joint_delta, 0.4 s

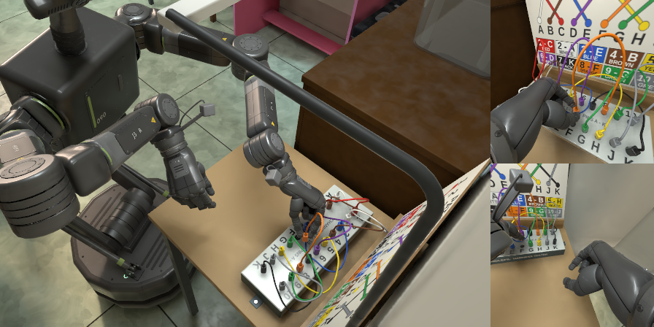R joints 131 30 -111 131 74 -96 162, 452 -126 159, 31 20 -93, 54 -84 0, 8, tips 15 31 124, 15 63 125, 6 44 74, -10 40 67, -21 39 60. L joints 95 8 -90 73 45 -61 108, 671 -87 88, 18 -49 -85, -94 -35 0, 0, tips 14 -36 125, 16 -58 127, 7 -45 63, -10 -43 56, -22 -41 51. Torso joints 177. Base. Camera 714 -543 900, -24 57 -79, 92 39 0

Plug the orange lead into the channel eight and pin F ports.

R502501502500502499499501t500500500i500500500m500500500r500500500l500500500 L510528490565495478534499t502488497i502513495m500500500r500500500l501500501 T499 B500500500
